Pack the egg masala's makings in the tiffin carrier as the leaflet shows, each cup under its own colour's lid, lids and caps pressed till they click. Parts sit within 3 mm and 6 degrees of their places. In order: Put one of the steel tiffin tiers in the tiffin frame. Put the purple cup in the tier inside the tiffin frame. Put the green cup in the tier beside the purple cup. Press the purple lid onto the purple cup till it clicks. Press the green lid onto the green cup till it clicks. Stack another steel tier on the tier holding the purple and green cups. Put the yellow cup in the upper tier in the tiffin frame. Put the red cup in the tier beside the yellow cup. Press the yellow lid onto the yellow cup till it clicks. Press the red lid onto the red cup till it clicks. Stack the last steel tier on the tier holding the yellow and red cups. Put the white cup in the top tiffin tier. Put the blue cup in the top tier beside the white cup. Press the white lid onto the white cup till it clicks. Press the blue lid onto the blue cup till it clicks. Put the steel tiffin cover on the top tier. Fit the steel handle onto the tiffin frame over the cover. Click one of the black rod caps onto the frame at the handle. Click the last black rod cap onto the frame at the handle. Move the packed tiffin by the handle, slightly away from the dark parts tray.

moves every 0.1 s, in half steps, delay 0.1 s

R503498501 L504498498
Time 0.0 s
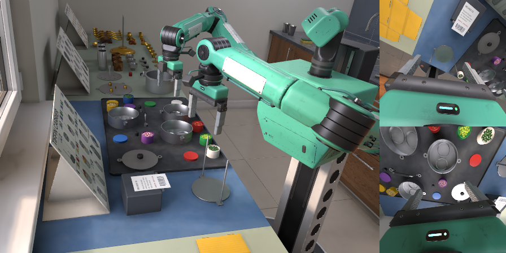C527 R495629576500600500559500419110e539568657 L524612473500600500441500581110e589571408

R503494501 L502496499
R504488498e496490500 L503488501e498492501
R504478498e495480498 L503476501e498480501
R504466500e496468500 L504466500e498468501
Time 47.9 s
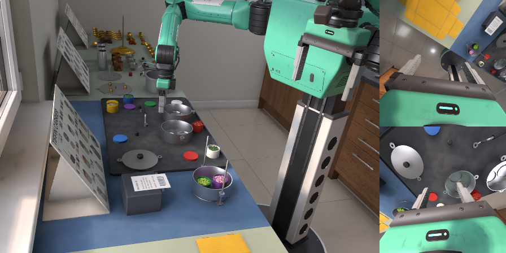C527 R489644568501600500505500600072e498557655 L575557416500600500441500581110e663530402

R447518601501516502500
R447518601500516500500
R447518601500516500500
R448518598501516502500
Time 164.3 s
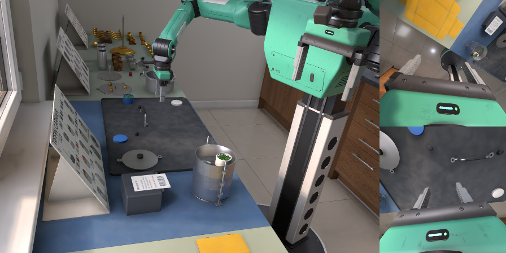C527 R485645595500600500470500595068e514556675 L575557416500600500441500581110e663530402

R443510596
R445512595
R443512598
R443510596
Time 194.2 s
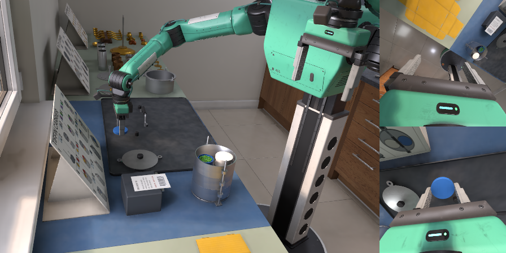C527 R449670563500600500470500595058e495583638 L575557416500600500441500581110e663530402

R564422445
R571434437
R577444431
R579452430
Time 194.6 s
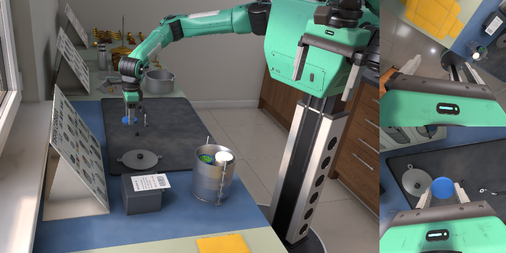C527 R461654553500600500470500595058e493578638 L575557416500600500441500581110e663530402

R581458429
R583460428
R584464426
R584466426e484506431
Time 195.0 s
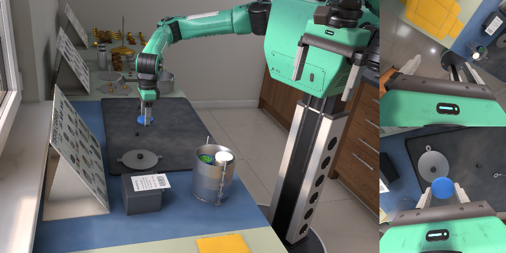C527 R478644538500600500470500595058e490579630 L575557415500600500441500581110e663530402

R584470427
R584472427
R584478427
R587480424
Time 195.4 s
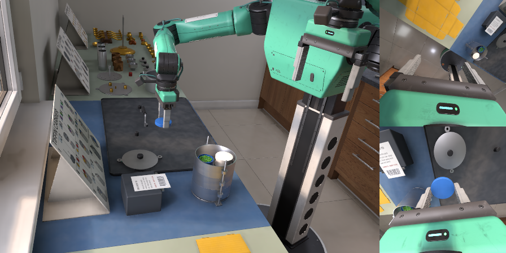C527 R496638522500600500470500595058e488581615 L575557415500600500441500581110e663530402

R586488427
R586494427
R587500424
R584506427
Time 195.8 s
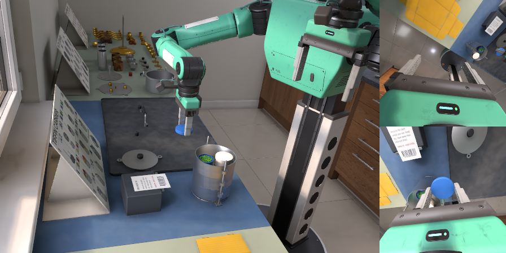C527 R514636506500600500470500595058e488585595 L575557415500600500441500581110e663530402

R577524435499500498500
R561540450
R538544471
R515534489
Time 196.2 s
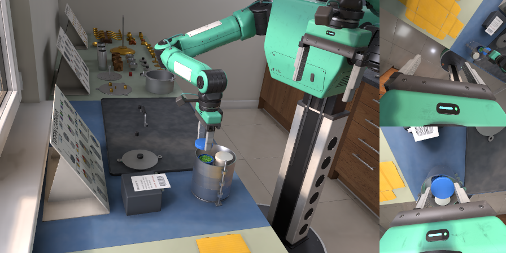C527 R530641492500600501470500595058e493591577 L575557415500600500441500581110e663530402

R503520501
hold
hold
hold
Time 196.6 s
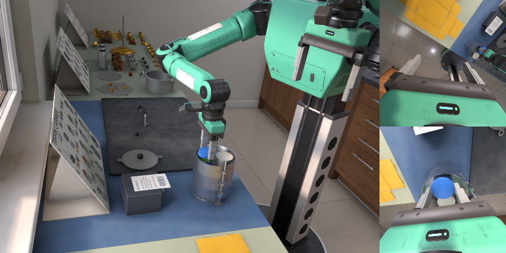C527 R532646490500600500470500595058e495593576 L575557415500600500441500581110e663530402

hold
R501498502
hold
R500498504
hold
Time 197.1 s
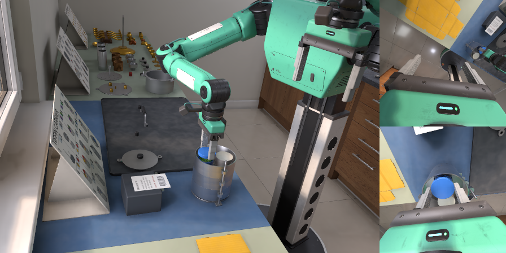C527 R532646490500600500470500595058e495593575 L575557415500600500441500581110e663530402

hold
hold
R501512502
R501526502
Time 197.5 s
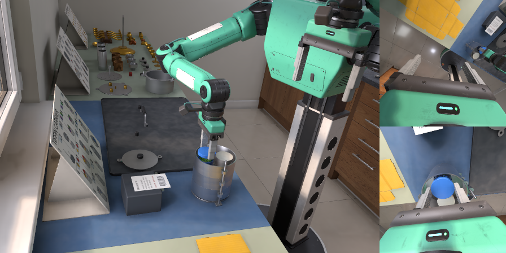C527 R531646490500600500470500595058e495593576 L575557415500600500441500581110e663530402

R501530502
R501524502
R500522504501500502500
R502524504
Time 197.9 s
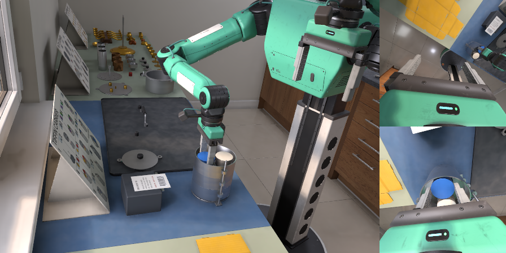C527 R531650490500600500470500595058e496595576 L575557415500600500441500581110e663530402

R502524504
hold
R502506504
R502500504
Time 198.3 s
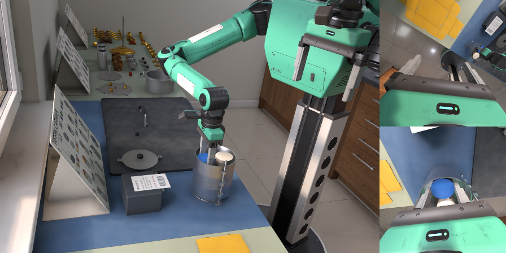C527 R531652490500600500470500595058e496596576 L575557415500600500441500581110e663530402

R502498504
hold
hold
R502500504500500500510
hold
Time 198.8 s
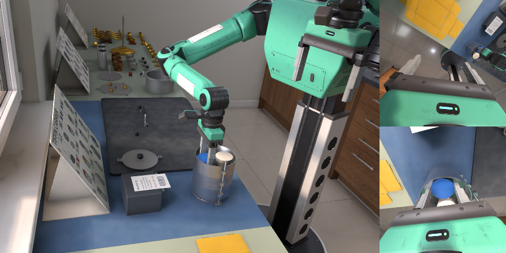C527 R532652490500600500470500595058e496596576 L575557415500600500441500581110e663530402

hold
hold
R499494503
R499480503
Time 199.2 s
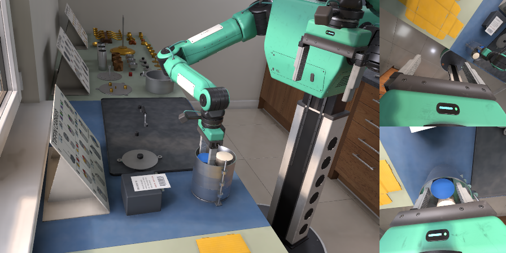C527 R532652490500600500470500595068e496596576 L575557415500600500441500581110e663530402

R498462505e488478498
R484440513
R465428526500496500500
R444442541499482498500
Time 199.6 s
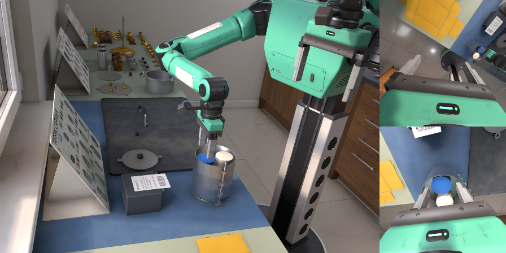C527 R529643492500600500470500595068e494592576 L575557415500600500441500581110e663530402

R423466554499468498500
R415488560500462500500
R415498560498462501500
R415508560498462501500
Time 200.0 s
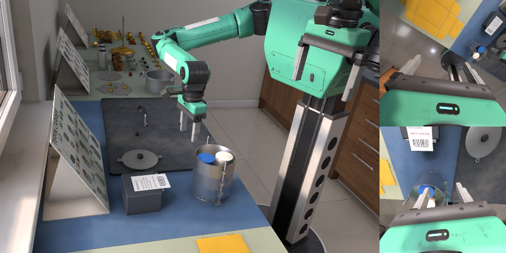C527 R513637502500600500449500586068e488584590 L575557415500600500441500581110e663530402

R415516560500460500500
R416528559500460500500
R418536558500460500500
R425546553499462503500
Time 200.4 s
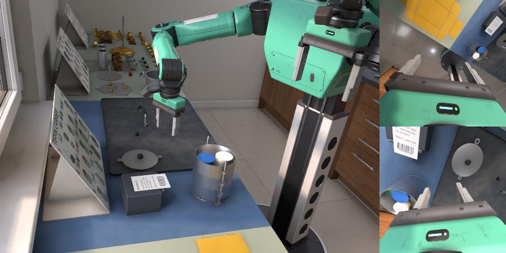C527 R495641514501600500426500568068e487581605 L575557415500600500441500581110e663530402

R429556552499462503500
R436566549500460500500
R442574542500460500500
R456582534498462501500e506514508
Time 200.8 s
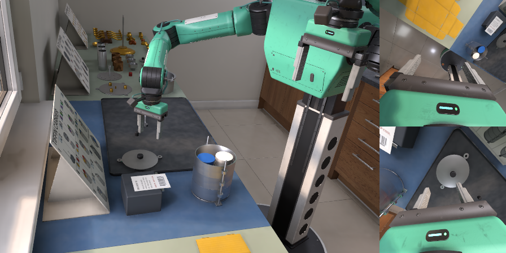C527 R480654525501600500410500544068e488581615 L575557415500600500441500581110e663530402

R469580524498466501500
R482564514499476503500
R494546507501488502500
R499522503
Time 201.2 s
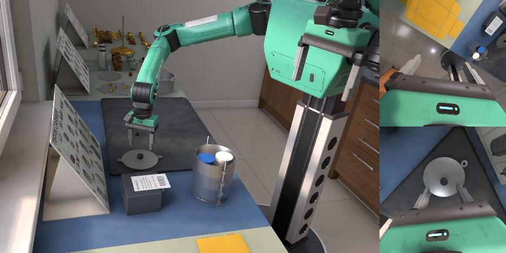C527 R474669529500600500403500524068e489585616 L575557415500600500441500581110e663530402

R501506502
R503498501498500501500
hold
R501500502500500500472
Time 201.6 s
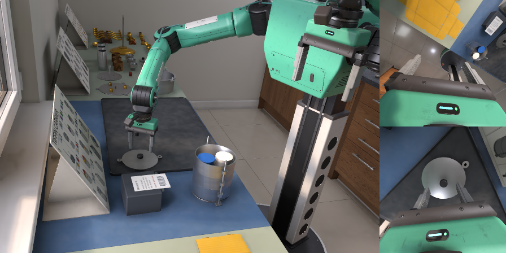C527 R474671529500600500403500523068e489586616 L575557415500600500441500581110e663530402

R499518503
R497534503
R498544505
R499540503
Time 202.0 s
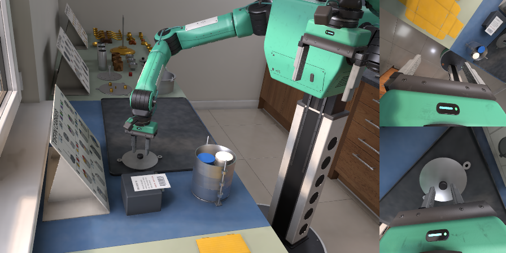C527 R473676529500600501403500523040e490588615 L575557415500600500441500581110e663530402

R501526502
R503508501
hold
hold
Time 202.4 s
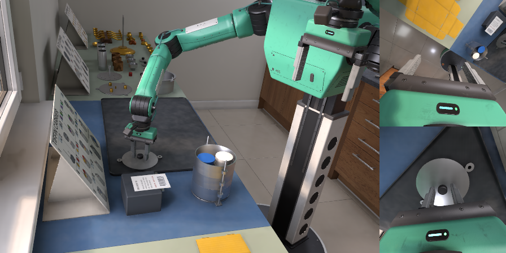C527 R473681529500600500403500523040e491591613 L575557415500600500441500581110e663530402

R501498502500500500460
hold
hold
hold
R501496502
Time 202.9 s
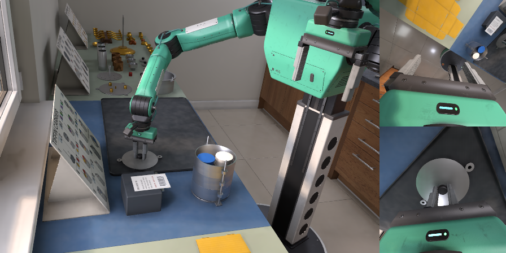C527 R473681529500600501403500523023e491591613 L575557415500600500441500581110e663530402

R501482502
R500462500
R502438499
R504422500500498500500
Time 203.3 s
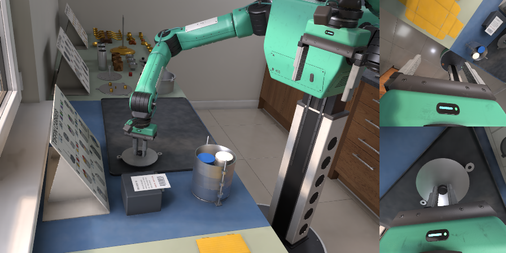C527 R473676529500600500403500523023e490589614 L575557415500600500441500581110e663530402

R507418497500486500500
R515426494499472498500
R521434489500464500500
R527436487500464500500
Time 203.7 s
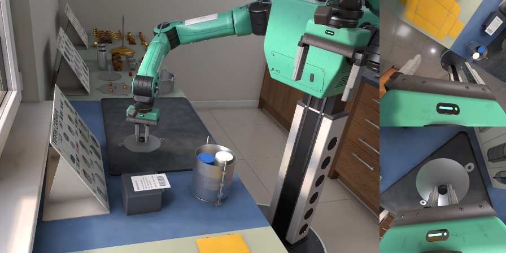C527 R475660528500600500400500509023e488582617 L575557415500600500441500581110e663530402

R533438482500464500500
R537442480500462500500
R541448478500462500500
R544450475499464498500
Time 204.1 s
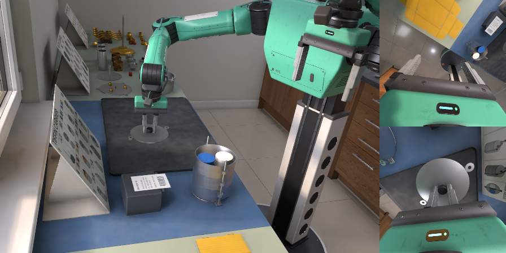C527 R482648524499600500402499482023e487578616 L575557415500600500441500581110e663530402

R547454473499464498500e491478473
R550456475500464500500e491480469
R554462473500462500500
R555466470500464500500
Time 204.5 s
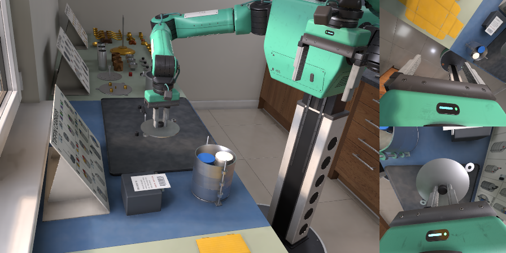C527 R492639519500600500410500456023e485573611 L575557415500600500441500581110e663530402

R557470470500464500500
R558476469499464498500
R560482468499462498500
R560484468500462500500
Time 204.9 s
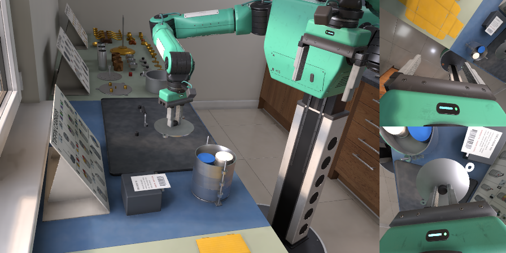C527 R504634512500600500425500433023e484572603 L575557415500600500441500581110e663530402

R562488467498464501500
R562494467498464501500
R562498467499464498500
R561500470499464498500
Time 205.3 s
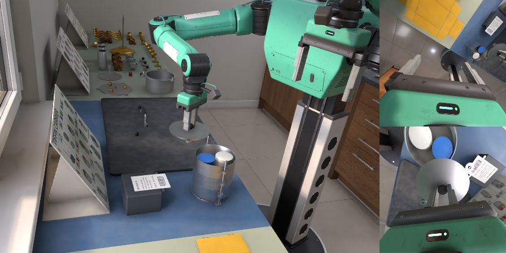C527 R517632504500600500446500416023e484572593 L575557415500600500441500581110e663530402

R563500469500464500500
R560500468500464500500
R560502468500470500500
R561506470497478499500
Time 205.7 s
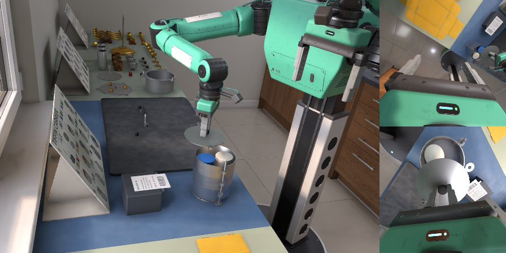C527 R530633497500600501471501404023e486573581 L575557415500600500441500581110e663530402

R547512478
R531514487
R515508494500500500500
hold
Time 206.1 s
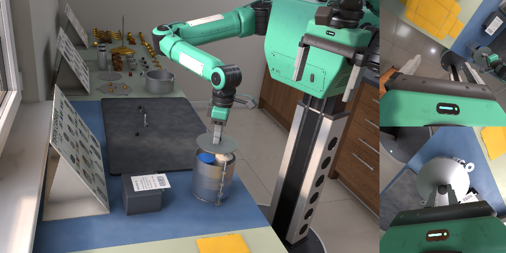C527 R539636493500600500477500403023e489576572 L575557415500600500441500581110e663530402

hold
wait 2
R502506504
R502516504
R499520503
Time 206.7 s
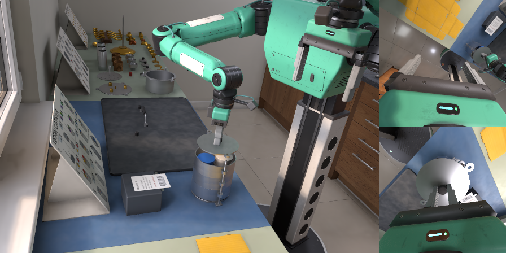C527 R539636492500600500477500403023e490576571 L575557415500600500441500581110e663530402

R499522503
R502528504
R502534504
R500536500
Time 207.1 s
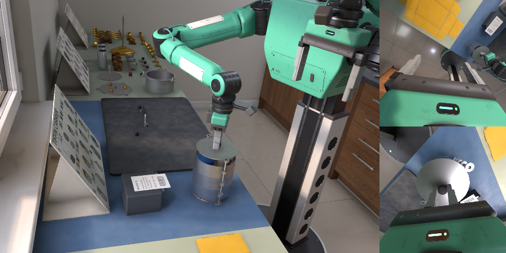C527 R539641493500600500477500403023e490579571 L575557415500600500441500581110e663530402

R500522500
R502510499
hold
hold
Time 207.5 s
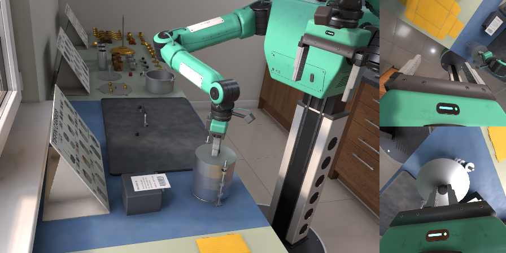C527 R539647493500600500478500403023e491582571 L575557415500600500441500581110e663530402

hold
R500486500
R500472500
R500458500
R502452499
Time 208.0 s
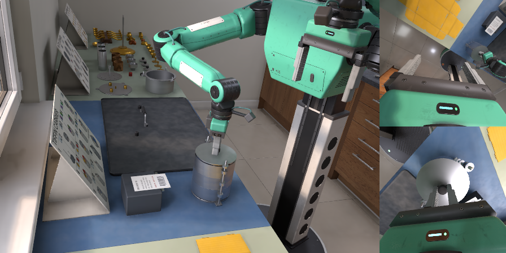C527 R539644493500600501478501403023e491580571 L575557415500600500441500581110e663530402

R502456499
R500464500
R499480503
R499490503
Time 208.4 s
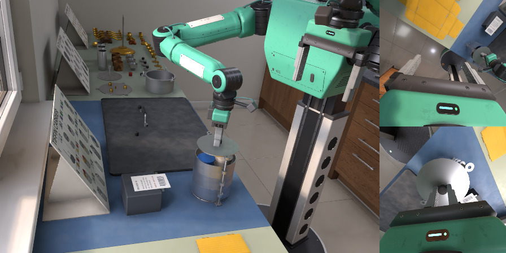C527 R539636492500600500477500403023e490577571 L575557415500600500441500581110e663530402

hold
hold
R502508504
R502516504
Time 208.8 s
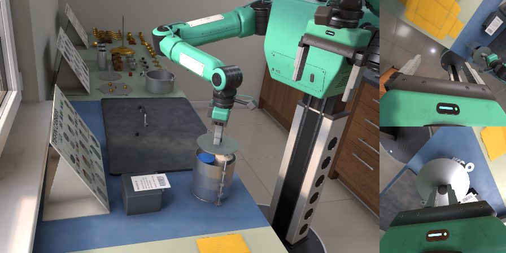C527 R539636492500600500477500403023e490576571 L575557415500600500441500581110e663530402

R501520502
R501520502
R502528504
R502534504
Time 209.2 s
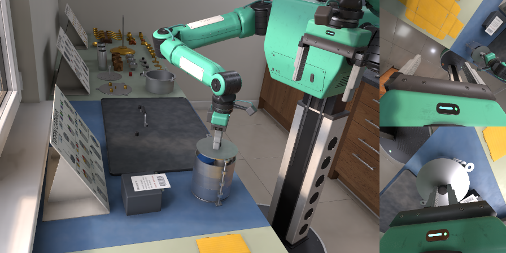C527 R539640493500600500477500403023e490578571 L575557415500600500441500581110e663530402

R499536498
R500522500500502500500
R502510499
hold
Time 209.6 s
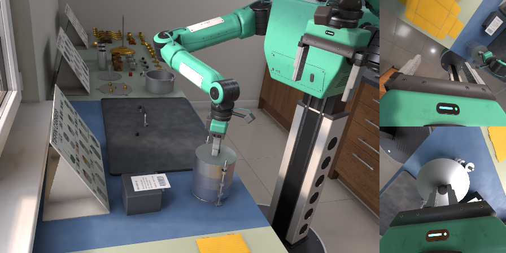C527 R539647493500600501477501403023e491581571 L575557415500600500441500581110e663530402

hold
hold
R501486497
R501470497
R501458497
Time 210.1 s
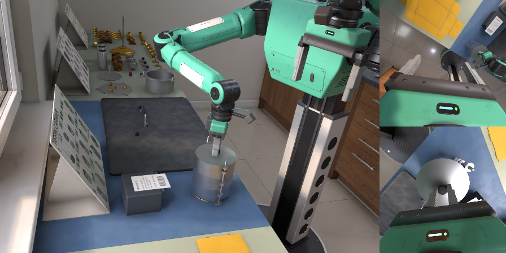C527 R539646493500600501477501403023e491581571 L575557415500600500441500581110e663530402

R502452499
R500456500
R500464500
R501480502
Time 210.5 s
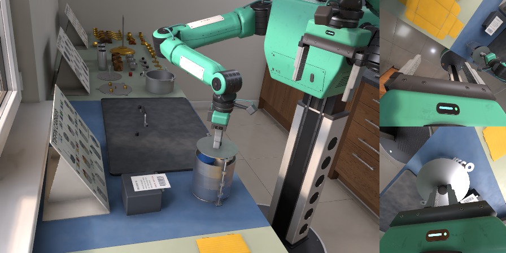C527 R539638492500600500477500403023e490577571 L575557415500600500441500581110e663530402

hold
hold
R500496504
R502498504
R501506502
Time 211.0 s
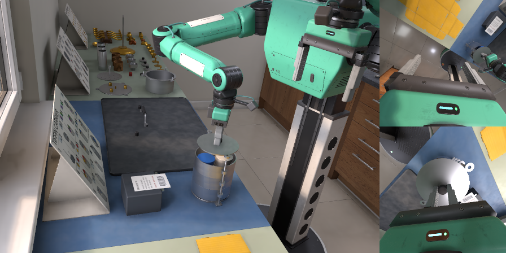C527 R539636492500600500477500403023e490576571 L575557415500600500441500581110e663530402

R501516502
R500520504
R502520504
R502528504
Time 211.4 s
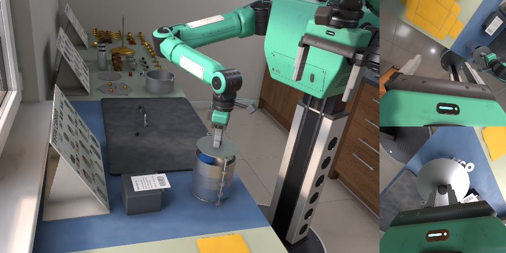C527 R539638492500600500477500403023e490578571 L575557415500600500441500581110e663530402

R501534502
R500534500
R500520500
R500510500
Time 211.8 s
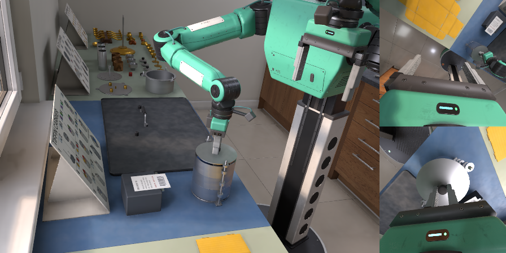C527 R539645493500600501477501403023e491581571 L575557415500600500441500581110e663530402

hold
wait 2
R501498502500500500500
hold
hold
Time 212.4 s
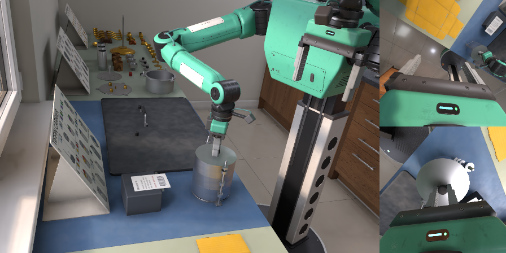C527 R539647493500600501477500403023e491582571 L575557415500600500441500581110e663530402

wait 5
R501498502500500500511
hold
hold
R502488504
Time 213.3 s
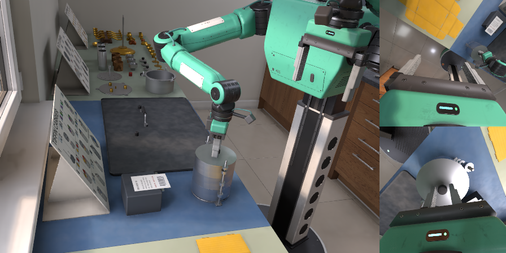C527 R539647493500600501477500403034e491582571 L575557415500600500441500581110e663530402

R499472503
R490458517497502499500
R476454545499506498500
R459462574500514500500
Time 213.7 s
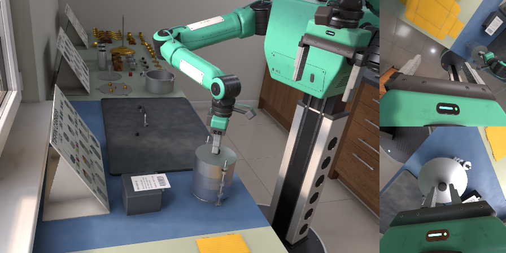C527 R538642493500600500477500403034e490579572 L575557415500600500441500581110e663530402

R449478591500520500500
R444490599500522500500
R445498601500524500500
R447502601501524502500
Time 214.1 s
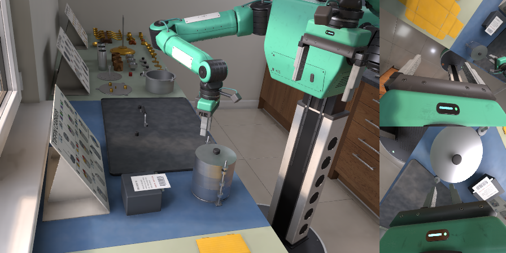C527 R528636511500600500464500407034e485575593 L575557415500600500441500581110e663530402

R445504601503524501500
R443504602502524499500
R443508602500524500500
R445510601501522502500e526478613
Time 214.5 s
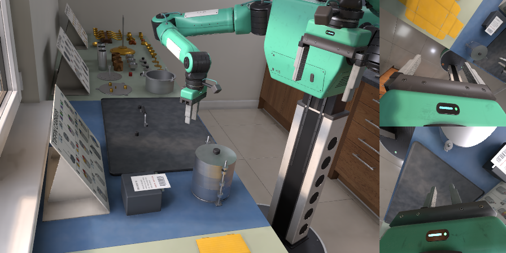C527 R517637532500600500448500415034e486573619 L575557415500600500441500581110e663530402

R446510599503522501500e529472605
R444512599502524499500
R444514599500524500500
R445514601501524502500
